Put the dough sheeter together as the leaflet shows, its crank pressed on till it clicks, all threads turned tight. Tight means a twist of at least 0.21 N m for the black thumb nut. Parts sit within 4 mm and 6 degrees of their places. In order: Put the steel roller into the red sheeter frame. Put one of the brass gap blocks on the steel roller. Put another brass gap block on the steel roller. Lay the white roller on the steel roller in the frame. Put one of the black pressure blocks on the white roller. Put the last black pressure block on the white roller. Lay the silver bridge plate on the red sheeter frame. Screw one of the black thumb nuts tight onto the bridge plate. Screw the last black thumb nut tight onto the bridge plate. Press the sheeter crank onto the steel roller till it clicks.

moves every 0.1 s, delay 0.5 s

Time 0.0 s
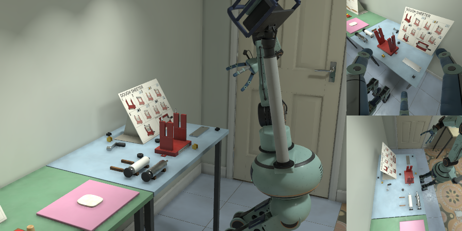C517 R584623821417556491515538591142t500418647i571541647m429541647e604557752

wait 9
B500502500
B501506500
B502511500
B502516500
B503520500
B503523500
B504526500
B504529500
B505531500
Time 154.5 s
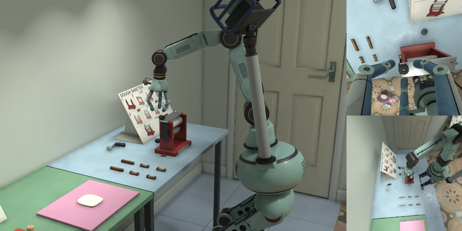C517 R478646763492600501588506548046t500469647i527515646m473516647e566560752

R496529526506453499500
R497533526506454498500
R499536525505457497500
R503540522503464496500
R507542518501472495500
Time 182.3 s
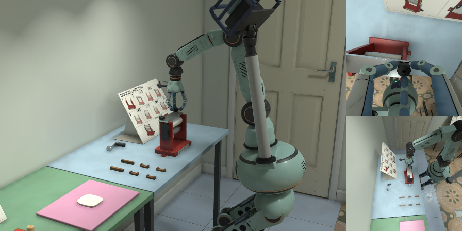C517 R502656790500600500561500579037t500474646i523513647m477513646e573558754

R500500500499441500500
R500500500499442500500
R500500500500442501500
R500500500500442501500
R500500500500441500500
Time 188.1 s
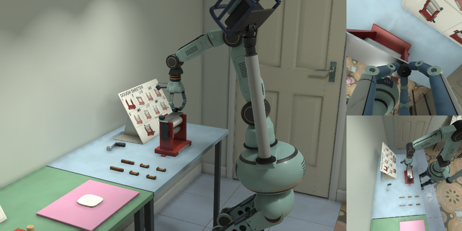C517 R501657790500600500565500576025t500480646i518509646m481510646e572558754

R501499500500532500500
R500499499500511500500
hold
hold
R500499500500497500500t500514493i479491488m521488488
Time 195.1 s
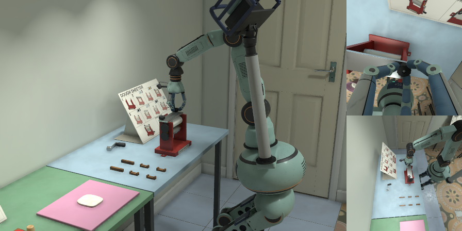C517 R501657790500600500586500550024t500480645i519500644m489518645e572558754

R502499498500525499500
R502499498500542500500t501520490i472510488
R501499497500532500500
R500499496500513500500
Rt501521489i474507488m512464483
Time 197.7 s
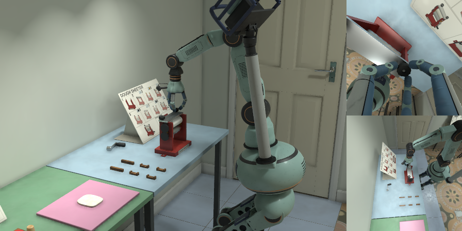C517 R502656790500600500532500595030t500477647i521510646m482513647e572558754

R500500500500539500500t500516493i481490490m519488489
R499499501501546500500t500518492i477491488m519485488
R499499501501532500500t500520490i472493485m518481486
R500499500500512500500t500520490i472497486m517477486
Ri472499487m516475486
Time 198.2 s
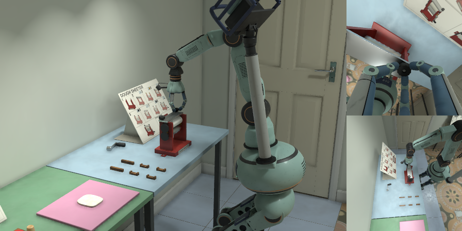C517 R502657790500600500554500584025t500479646i519509645m484512645e572558754

Ri472500486m515473485
R501499500500503500500i472501486m515472485
R501499500500515500500i471502486m514471485
R501499500500525500500
R501499500501520500500i471504487m513469485
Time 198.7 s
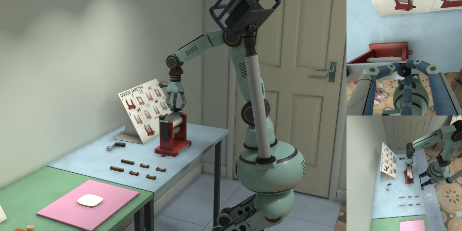C517 R501657790500600500588500547024t500480646i520502645m489518645e572558754

Ri472505487m512467484
R501499497500503499500t501520489i476503488m511466484
hold
Rt501521489i476504489m511465484
R500499497500503500500
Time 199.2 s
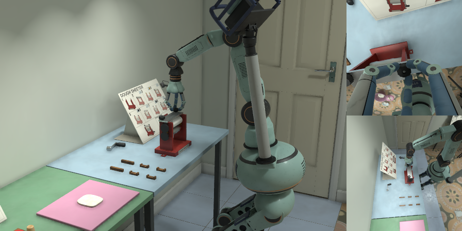C517 R501657791499600500597501525023t500480646i516504644m489518645e572558754

R500499497500515500500
R500499497500526500500t501521489i476505490
R500499496500520500500
R500499496
Rt501521489i475506489m508463484
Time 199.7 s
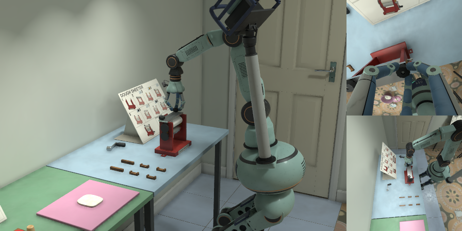C517 R502657791500600500597500523023t500480646i515505644m489518645e572558754

Rt501521489i480497489
Rt501516492i485497492m511474487
Rt500506498i495499498m502490498
Rt500499500i501501500m499501500
Rt500497500i502502500m496501500
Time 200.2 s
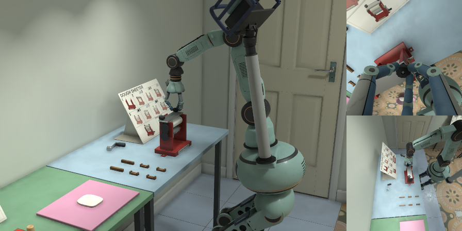C517 R502657791500600500600500498023t500479646i512512644m493519644e572558754

Rt500495500i502503500m494501500
Rt500490500i509504500m485501501
Rt500494500i511504501m482498502
Ri510502501m487497502
Ri505500501m493495501
R500499500t500500501i501499501
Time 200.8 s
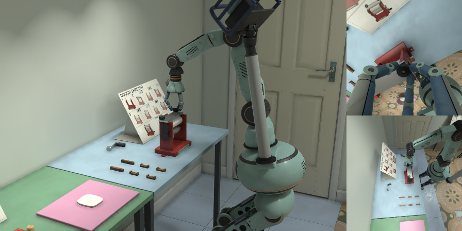C517 R502656790500600500600500498030t500476646i517514645m491521644e572558754

R500496500m499498501
R499489499
R496483496
R491479489500498500500
R485477482500495500500
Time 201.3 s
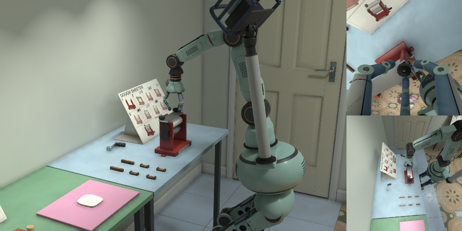C517 R502656790500600500600500497046t500469646i527516646m474517646e572558754

R477480473500491500500
R469484465500487500500
R462490461499481500500
R458496461499476500500
R454504465499472500500
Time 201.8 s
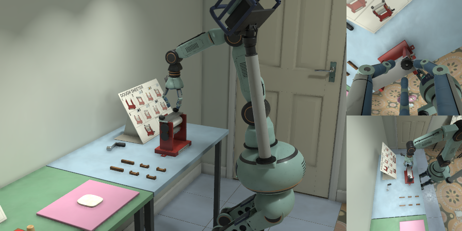C517 R498647785500600500600500501046t500469647i527516647m474516647e574557753

R453512473499470500500
R454523484499469500500
R455532494499470501500
R458539505499473501500
R460543513499475501500
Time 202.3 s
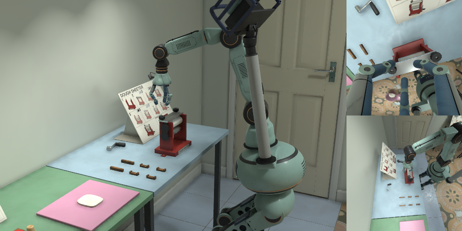C517 R480642767500600501594500533046t500469647i527516647m474516647e561562752

R461545519500478501500
R462544524500480502500
R464541528500482502500
R466538530500485501500
R471534528500489501500
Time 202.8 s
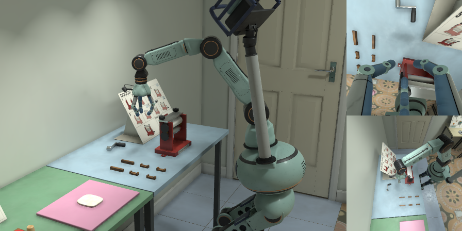C517 R456657762501600500563499577046t500469647i527516647m474516647e537578754

R475530525500492501500
R482523521500495501500
R488516515500497501500
R492510510
R495506506
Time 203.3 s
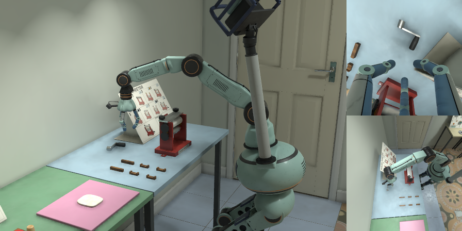C517 R436679775501600500534500594046t500469647i527516647m474516647e518602760

hold
hold
hold
Rt500489500i494497502m505496502
hold
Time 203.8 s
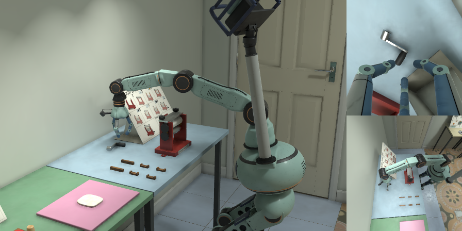C517 R428688783500600500527500596046t500469647i527516647m474516647e512617764

Ri494497501m505496501
Ri494496501m506496501
Ri493496500m507496500
Ri492495499m508496499
Ri491494498m509495498
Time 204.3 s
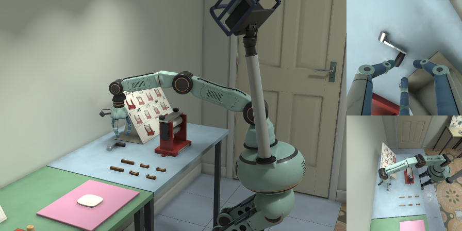C517 R428689784500600500527500596047t500464647i525515648m475515648e512617764

Ri492495498m508495498
hold
Rm503498499
hold
hold
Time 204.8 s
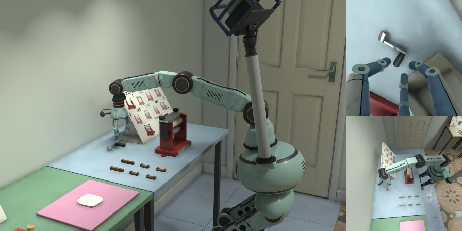C517 R428689784500600500528500596033t500458647i514508648m486508648e512617764

R500504500
R500510500500499500500
R500517501
R501522501
R501521501
R500517500
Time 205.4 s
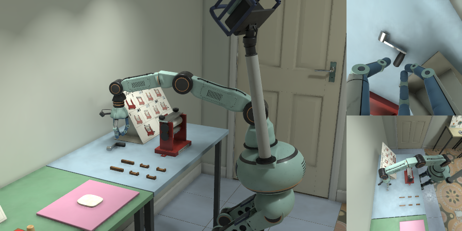C517 R428689784500600500528500596025t500458647i508505647m491505647e512617764

R500512499
R500508498
R499505499
hold
R500501500
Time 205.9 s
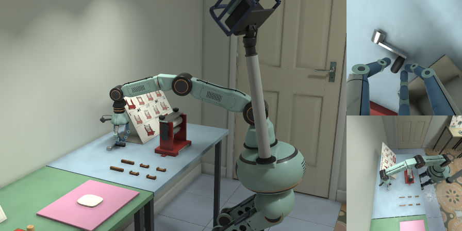C517 R428699784500600500527500596025t500458647i508505647m491505647e511620765

hold
hold
Rt500511500
Rt500509502
Rt500509502
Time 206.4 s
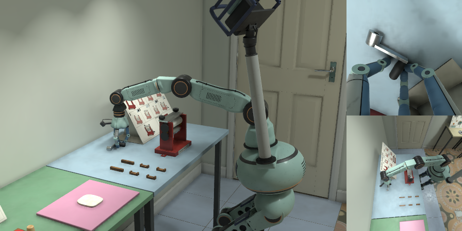C517 R428702784500600500527500596025t500458647i508505647m491505647e511621765

Rt500511501
Rt500512500
Rt500513499
R500501500t500516496
Rt500519494i501498498m501496498
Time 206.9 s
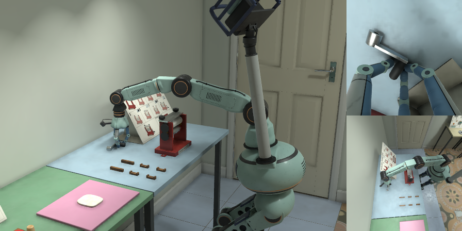C517 R428702784500600500527500596019t500467649i508505647m491505647e511621765

Rt500521491i501495497m501493497
Rt500522490i501491497m501488497
Rt500522489i500488497m503486496
Rt500523488i498487497m505485495
hold
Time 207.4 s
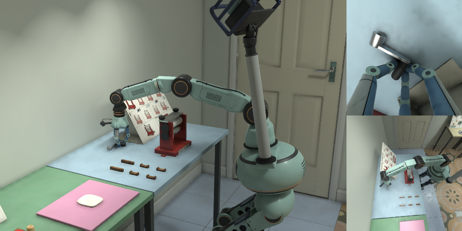C517 R428702783500600500527500596016t500476649i508508647m491509647e511621764

R500499500
R500498500
R500495500
R500492500
R500487500
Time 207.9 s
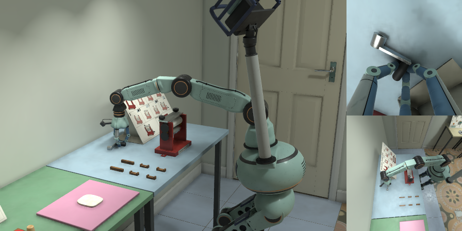C517 R428702784500600500527500596016t500478648i509509647m492510647e511621764

R500482500
R501477500
R502475499
R502474499
R502473499
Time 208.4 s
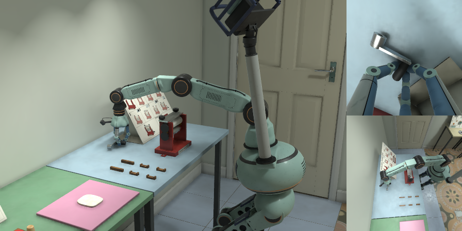C517 R428697784500600500527500596016t500478648i509509647m492510647e511619764

R502471499
R503470498
R506467497
R509465496500498499500
R516464494499496499500
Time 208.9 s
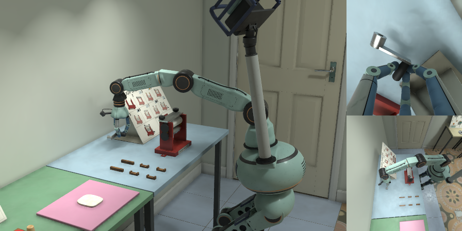C517 R429685783500600500527500596016t500478648i509509647m492510647e513613764

R525465490499493499500
R536468487498489498500
R545472485498485496500
R551473486497481496500
R553475489496478495500
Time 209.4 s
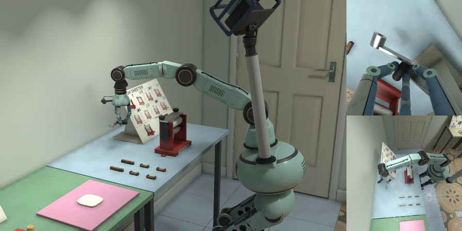C517 R435665781500600499522500597016t500478648i509509647m492510647e518603762

R553476496495474495500
R551477504493471494500
R550480515492468494500
R545486525491468495500
R540492534491468495500
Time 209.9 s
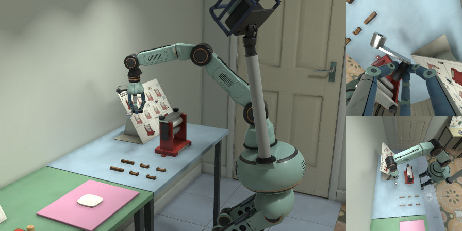C517 R458652774506600497493503600016t500478648i509509647m492510647e538577758

R535498541491470496500
R530504547491475496500
R526510550492478497500
R520521545494484498500
R515531539496488499500
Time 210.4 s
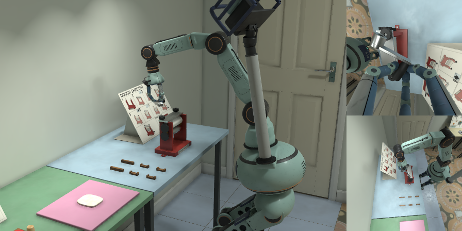C517 R484643784518598491440518578016t500478648i509509647m492510647e553567760

R511542531497492499500
R508548522499496499500
R505551513500498499500
R503549506
R501544502
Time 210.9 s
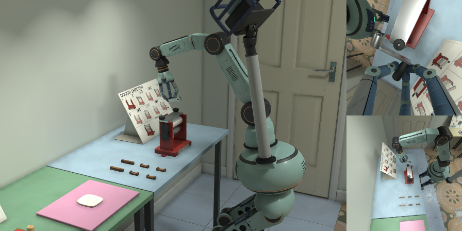C517 R497651808526596486418529549016t500478648i509509647m492510647e551571770

R500534500
R500523498
R499513498
R499508498
R499505498
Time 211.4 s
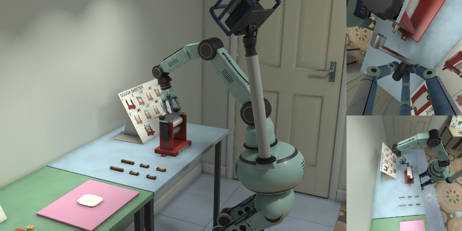C517 R500679814528595486416532545016t500478648i509509647m492510647e544578777

hold
hold
hold
hold
hold
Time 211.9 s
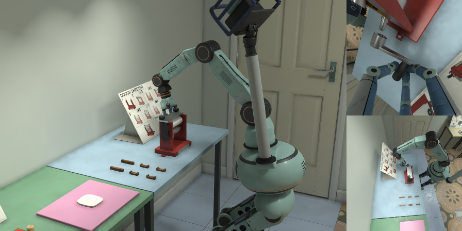C517 R499685814528595486416531545016t500478648i509509647m492510647e542581778

R501500499
R502501498
R502501496501499500500
R502501495
R500501495
R498501495
R498500496
hold
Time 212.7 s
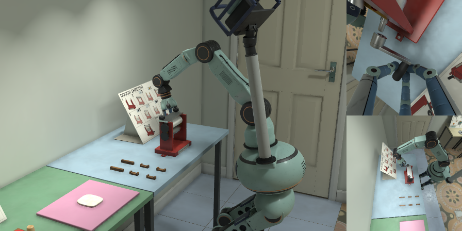C517 R500686813528595487416531545016t500478648i509509647m492510647e542580777

R499499498
R499500499
R500500500
hold
hold
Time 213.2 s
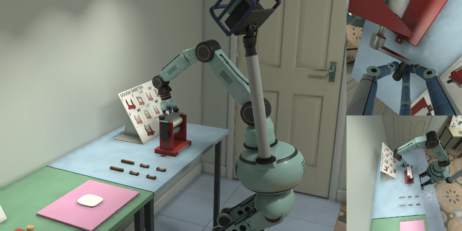C517 R500686810528595487416531544016t500478648i509509647m492510647e542580776

R499500499
R499500497
R498500496
R497499495
R497499495
R498500496
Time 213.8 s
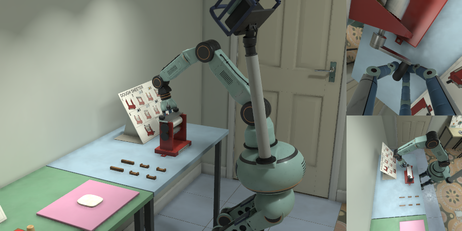C517 R499686810528595487416531544016t500478648i509509647m492510647e542580776

R499500497
R499500497
hold
hold
hold
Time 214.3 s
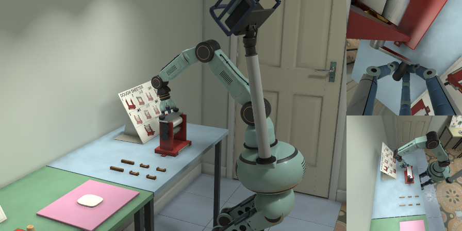C517 R498686808528595487416530544016t500479648i509509647m492510647e542580775

R500499500
R501499501
R502499503
R502500504
R502500505
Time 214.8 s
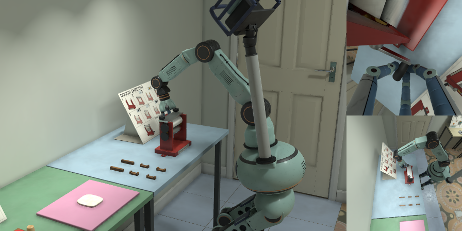C517 R498686807528595487416530544016t500479648i509509647m492510647e542580775

hold
R502499504
hold
hold
Rt500504497i506503500m494503500
Rt500492498
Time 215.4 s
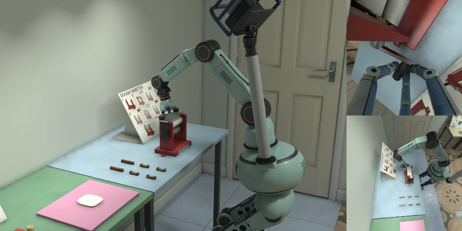C517 R498686808527595487416531545016t500478648i509509647m493510647e542580776

Rt500493497i506503499
Rt500493497i506503499m493502499
Rt500487500i507503500m493502499
Rt500485501i505501500m492502500
R500501500t500489502m494500501
Rt500496501i501499500
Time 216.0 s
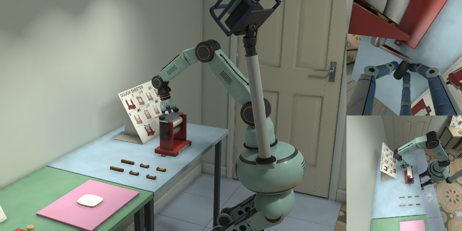C517 R499686809528595487416531545028t500472646i515512647m488513647e542580776

Ri501499500m498498500
hold
hold
R500499501t500497500i518510500m482510500
R501497502t500487500i526515500m474515500
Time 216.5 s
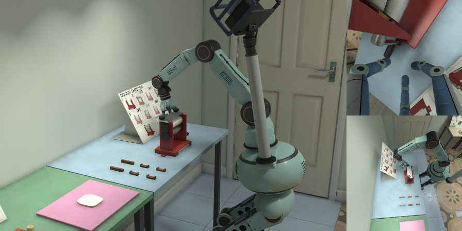C517 R499686809528595487416531544045t500458647i521513646m480514647e542580776

R502492504
R504488507
R506481510501500502500
R507474512503500504500
R509469511505499507500
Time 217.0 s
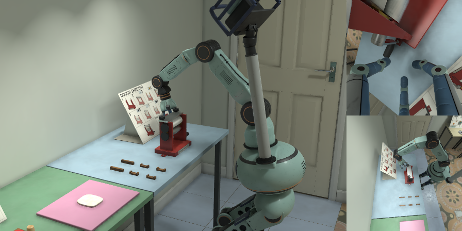C517 R499685810528595487416531544076t500451647i539523647m461522647e542580776

R510465510508499511500i501500500
R510463507512499517500
R509464504515498520500
R509465502517498522500
R508467501517498524500
